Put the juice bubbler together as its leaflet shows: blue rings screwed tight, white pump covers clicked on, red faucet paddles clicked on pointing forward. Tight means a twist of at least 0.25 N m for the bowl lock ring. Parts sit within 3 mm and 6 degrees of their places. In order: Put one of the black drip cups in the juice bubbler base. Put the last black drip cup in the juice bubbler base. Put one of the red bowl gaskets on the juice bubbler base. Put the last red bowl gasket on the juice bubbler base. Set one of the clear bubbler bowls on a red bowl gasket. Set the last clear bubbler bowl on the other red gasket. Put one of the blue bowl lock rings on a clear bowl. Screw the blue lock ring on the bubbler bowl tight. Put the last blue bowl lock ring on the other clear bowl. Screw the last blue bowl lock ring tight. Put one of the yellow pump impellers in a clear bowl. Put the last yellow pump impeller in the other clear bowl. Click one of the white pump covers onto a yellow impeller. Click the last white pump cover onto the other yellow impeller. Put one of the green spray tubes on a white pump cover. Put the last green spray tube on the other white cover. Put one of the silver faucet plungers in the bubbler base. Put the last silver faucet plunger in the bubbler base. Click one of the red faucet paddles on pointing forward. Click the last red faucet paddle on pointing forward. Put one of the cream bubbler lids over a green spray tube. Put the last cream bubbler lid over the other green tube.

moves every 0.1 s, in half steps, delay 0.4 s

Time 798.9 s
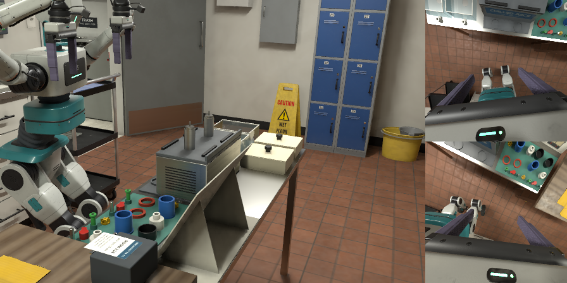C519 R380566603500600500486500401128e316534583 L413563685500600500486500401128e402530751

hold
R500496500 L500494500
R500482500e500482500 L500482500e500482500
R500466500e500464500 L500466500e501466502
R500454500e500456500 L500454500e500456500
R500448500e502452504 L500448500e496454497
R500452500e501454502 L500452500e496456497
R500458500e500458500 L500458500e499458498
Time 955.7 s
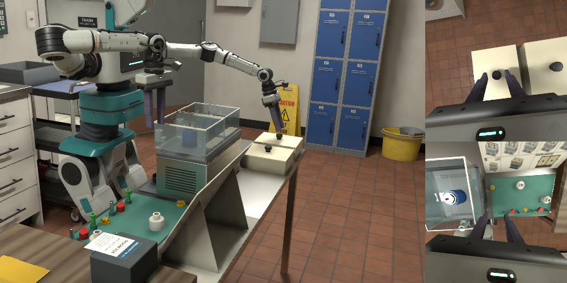C519 R452604582501600501452501412044e383539545 L588646731531594486460500408050e499561765

R431582427499440503500
R439594435499442503500
R447602444498446501500
R461604460497452499500
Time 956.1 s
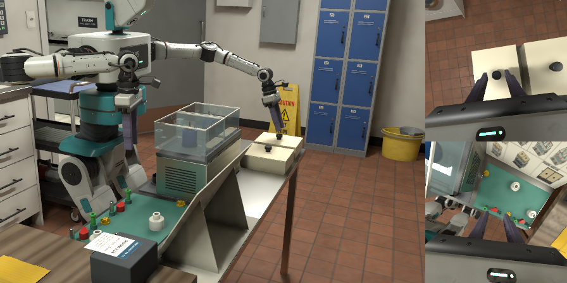C519 R433620562501600500504500400044e359557547 L588646731531594486460500408050e499561765

R476600475497460499500
R488578488498476501500e509484492
R497550497
R500526500
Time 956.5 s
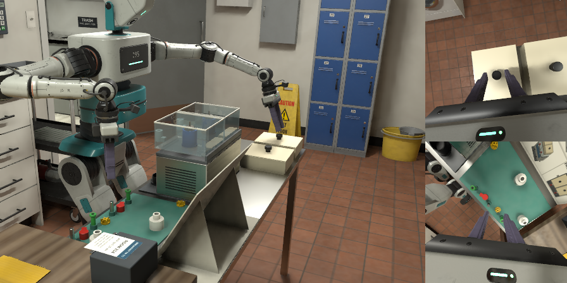C519 R423639551500600501539501408044e347564552 L588646731531594486460500408050e499561765

R502510499
R500504500
hold
hold
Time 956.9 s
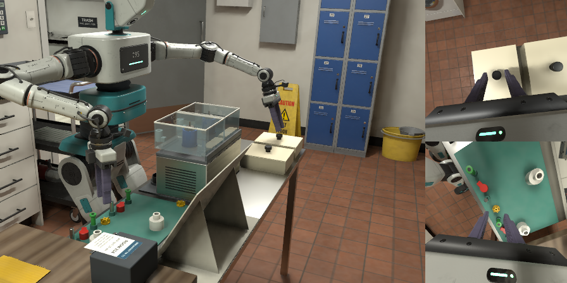C519 R421654549500600501553501415044e350561550 L588646731531594486460500408050e499561765

R498520501
R498544501
R500560500
R500564500497502499500
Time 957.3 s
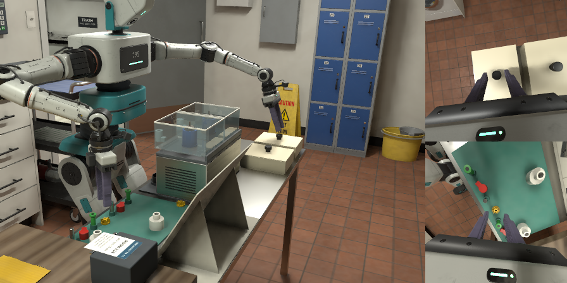C519 R421654549500600500552500415044e350561550 L588646731532594486460500408050e499561765

R500552500
R500534500
R500520500
R500510500
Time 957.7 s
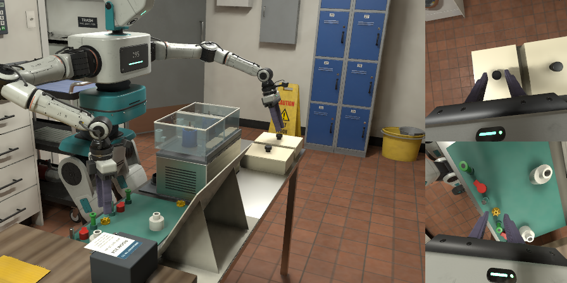C519 R421665549500600500552500415044e356561548 L588646731531594486460500408050e499561765

hold
hold
R500500500500500500471
hold
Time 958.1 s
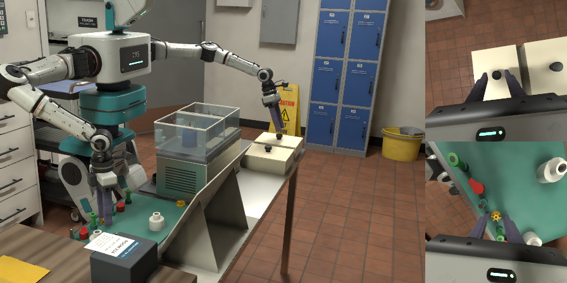C519 R420672549500600499552500414044e359561547 L588646731531594486460500408050e499561765

hold
hold
hold
hold
hold
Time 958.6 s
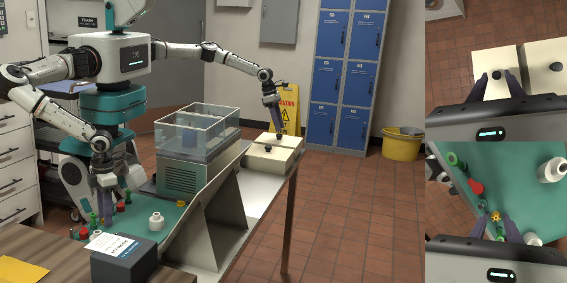C519 R421672549500600499552499414029e359561547 L588646731531594486460500408050e499561765

hold
R500472500500502500500
R501442502500506500500
R502414505500510500500
R506396508500514500500
R511384515501516502500
R514382522503516501500
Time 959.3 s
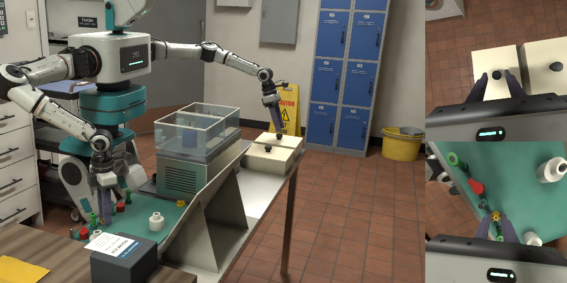C519 R421666549501600499550499413029e355561548 L588646731531594486460500408050e499561765

R522384530503518501500
R530388539501520502500
R538394551501518502500
R545402559501518502500
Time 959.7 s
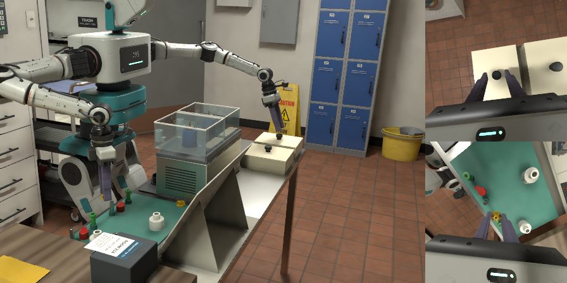C519 R423641552501600499540499408029e348561551 L588646731531594486460500408050e499561765

R552414569501520502500
R560426578503522501500
R565438585503522501500
R570450590503520501500
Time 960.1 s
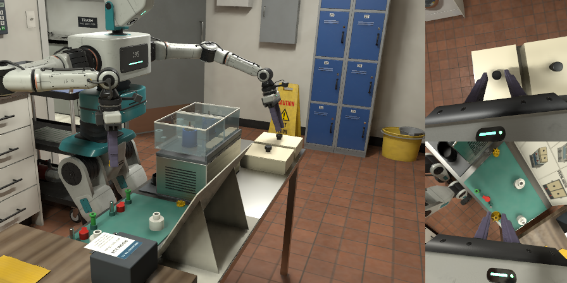C519 R431618563501600499526499404029e357557547 L588646731532594486460500408050e499561765

R571464593502520499500e618448505
R573474597502520499500e619448518
R573482597502522499500e620454530
R576490598501522497500e618464540
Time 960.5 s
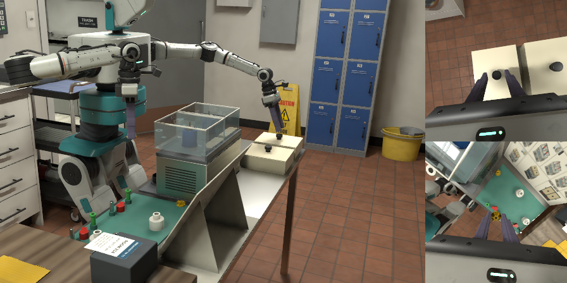C519 R443605578500600499512499401029e381548543 L588646731532594486460500408050e499561765

R577496597501520497500e614468551
R577498597501520497500e606474558
R576498598501520497500e599478568
R576498600502518499500e595484577
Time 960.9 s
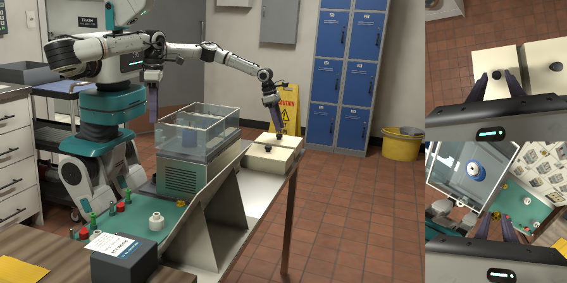C519 R459599599499600499496499400029e408537550 L588646731532594486460500408050e499561765

R577500597502518499500e586488582
R577500597501518497500e578492588
R577500597501518497500e571496593
R577500595501516497500e561500595
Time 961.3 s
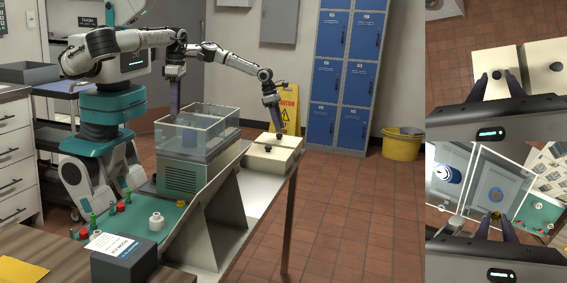C519 R475599621499600499481498402029e432532566 L588646731532594486460500408050e499561765

R569504583501514497500e548504590
R556508567500512496500
R535518541
R518526516501504497500
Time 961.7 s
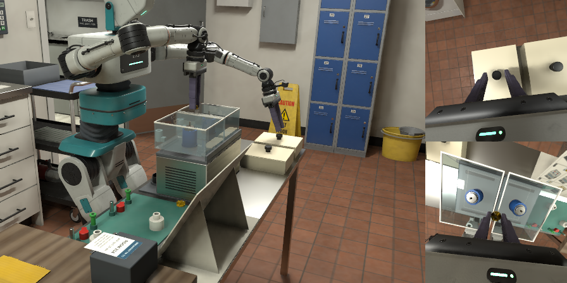C519 R493598645498600499467498406029e448531587 L588646731532594486460500408050e499560765

R510520502
R504510500502500499500
R500504500
R499502498
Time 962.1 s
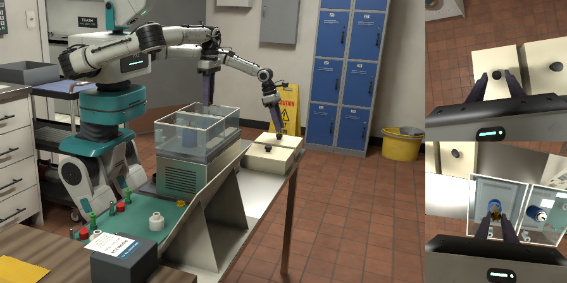C519 R501602656499600499461499408029e453533599 L588646731532594486460500408050e499561765

hold
hold
hold
hold
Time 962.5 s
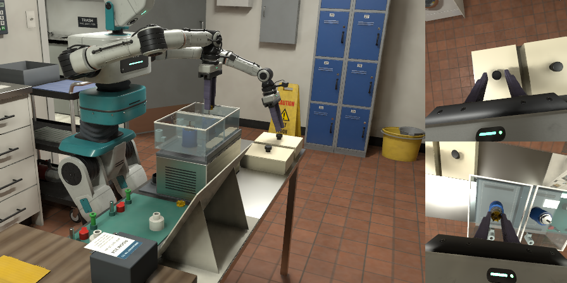C519 R502603656500600500461500408029e454534599 L588646731532594486460500408050e499561765

R500502500
R500506500
R500508500
R500510500
R500510500
R502510499
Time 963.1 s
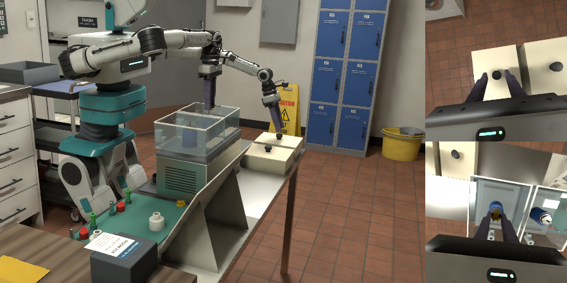C519 R502604656500600500461500408029e454535598 L588646731531594486460500408050e499561765

R502512499
R500512500
R500510500
R500510500
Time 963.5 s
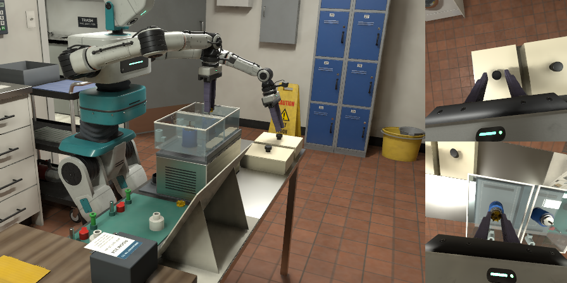C519 R502606656500600500461500408029e454536598 L588646731531594486460500408050e499561765

R500512500
R500508500
R500504500
hold
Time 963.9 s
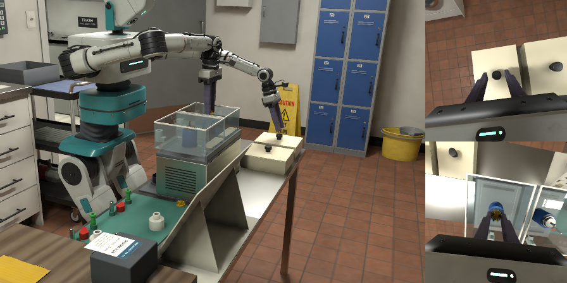C519 R502609656500600500461500408029e454537598 L588646731532594486460500408050e499561765

hold
R500502500500500500515
R500502500500500500514
hold
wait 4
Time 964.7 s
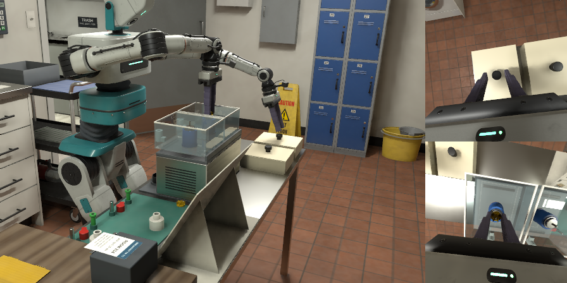C519 R502609656500600500460499408037e455537598 L588646731532594486460500408050e499561765

hold
R499476498500498500500
R497454493500492500500
R490450467499476498500e482472473
R481458436498460496500e468474442
R473472407499446494500e454488411
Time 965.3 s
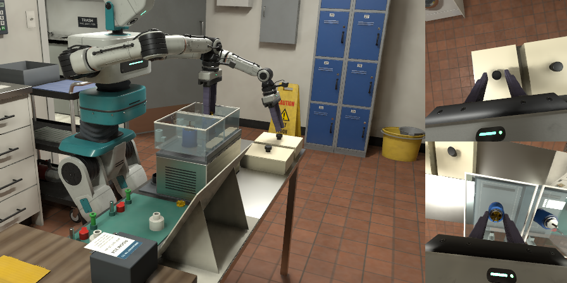C519 R502609656500600500461499408043e454537598 L588646731531594486460500408050e499561765

R467486390499434492500e440504393
R464494383500426491500e428516390
R464494383501424493500e419524396
R462494383503422492500e413530405
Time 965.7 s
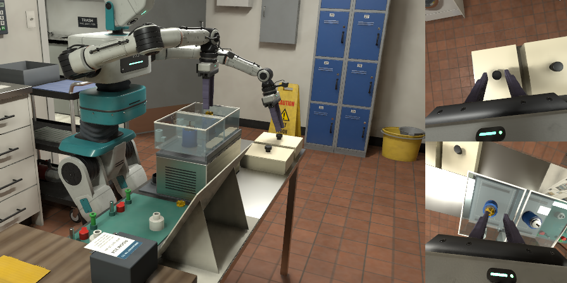C519 R498599643503600499488500401043e447532586 L588646731531594486460500408050e499561765

R463496385503420492500e406534415
R463500385504422494500e406536430
R462504388505424496500e412538444
R462518392505430496500e420540456
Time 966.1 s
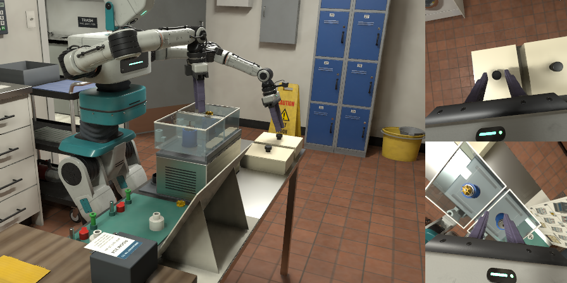C519 R491597620509599504538500407043e429537562 L588646731531594486460500408050e499561765

R467534403505438496500e434536470
R476556434504452498500e460534483
R487576466502468499500e481532491
R496600486500484500500e491534495
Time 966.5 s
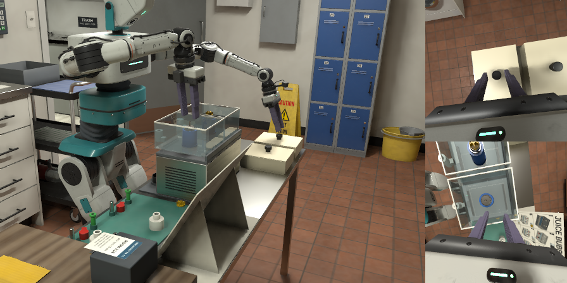C519 R482598592509598515586500449043e410546549 L588646731532594486460500408050e499561765

R500616496500494500500
R500624500
R500622500
R500616500
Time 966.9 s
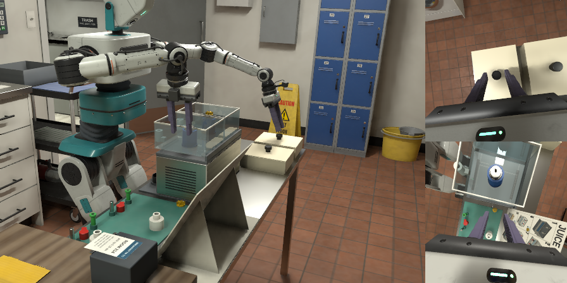C519 R479612583506598520596500472043e403553546 L588646731532594486460500408050e499561765

R500604500e509530505
R500576500e509520505
R500546500
R500524500
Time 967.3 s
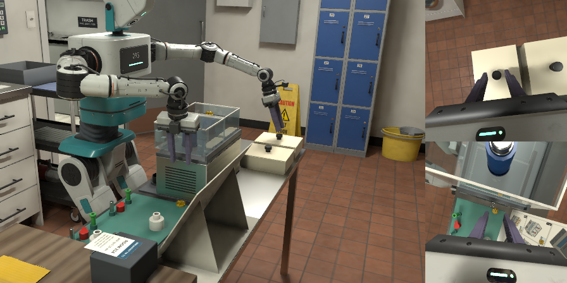C519 R478639582505598520596501474043e404564546 L588646731532594486460500408050e499561765

R500510500
hold
R500500500
hold
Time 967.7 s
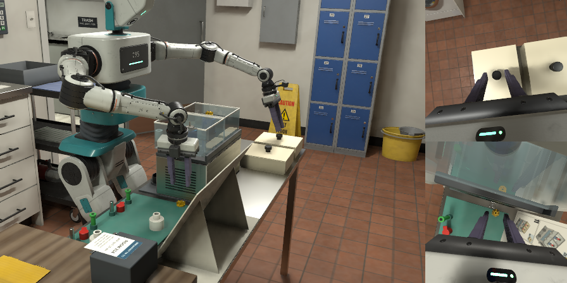C519 R478654583505598520596500473043e406567547 L588646731531594486460500408050e499561765

hold
R500520500502502499500
R500540500504502498500
R501556502505502498500
R503560501505502498500
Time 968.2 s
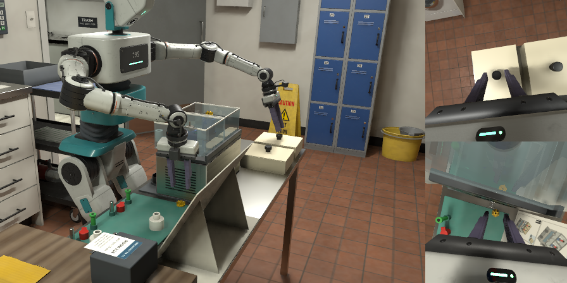C519 R478654582506598520596500473043e406567547 L588646731531594486460500408050e499561765

R501550502504502498500
R501534502504502498500
R500520500
R500510500500500500500
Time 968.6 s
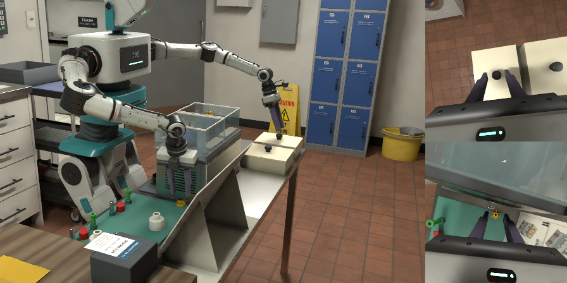C519 R479667583507597524596500472043e406573548 L588646731531594486460500408050e499561765

hold
hold
R500500500500500500472
hold
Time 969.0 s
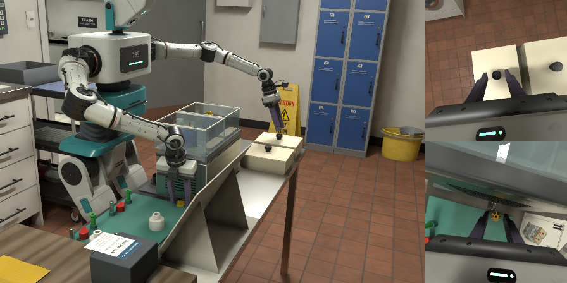C519 R479671583507597525596500471043e407576549 L588646731532594486460500408050e499561765

hold
R500500500
hold
hold
hold
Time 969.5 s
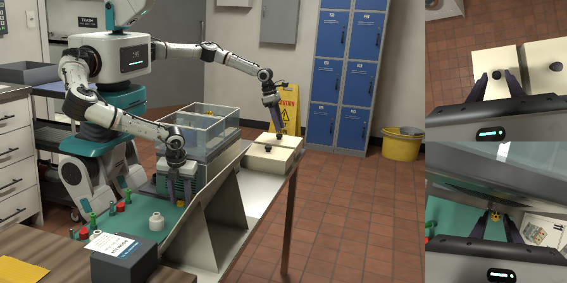C519 R479671583507597525596500471026e407576549 L588646731531594486460500408050e499561765

hold
R500474500
R500446500
R499416498e484460488
R500396500e484454488
R500384500e487456490
R500382500e488456492
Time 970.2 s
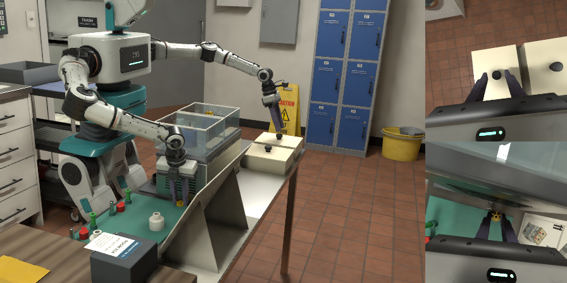C519 R479665583508597525596500471026e406573548 L588646731531594486460500408050e499561765

R500380500e489456494
R500380500e497460497
R501382502e503460501
R502384504501506502500e505460502
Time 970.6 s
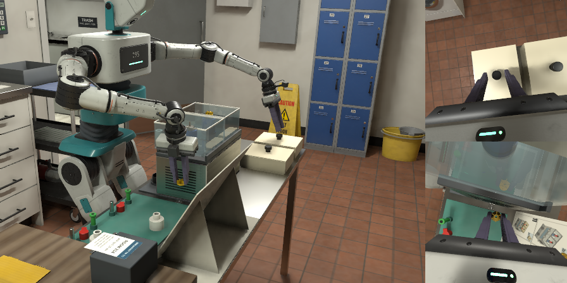C519 R479644583508597524596499471026e402563545 L588646731531594486460500408050e499561765

R504388509500534500500e494460501
R507400516500564500500e492462501
R508422534501580502500e500462504
R512442552503586501500
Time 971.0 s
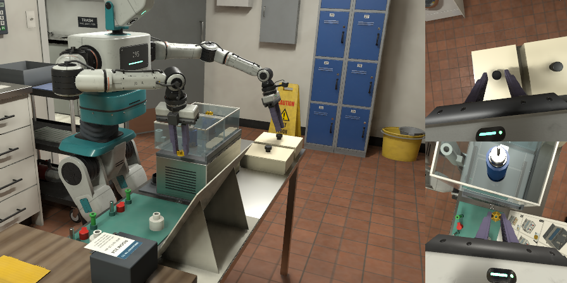C519 R479614583508597524595500469026e401554545 L588646731531594486460500408050e499561765

R515464563500590500500
R513482571500590500500
R513498575503588501500
R513506575503588501500e571460539
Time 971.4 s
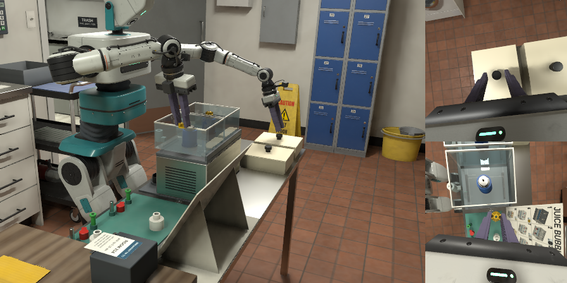C519 R480597588519597518570500429026e401546546 L588646731532594486460500408050e499561765

R509516570502584499500
R508526562502572499500
R504534540502550499500
R503534516502530499500
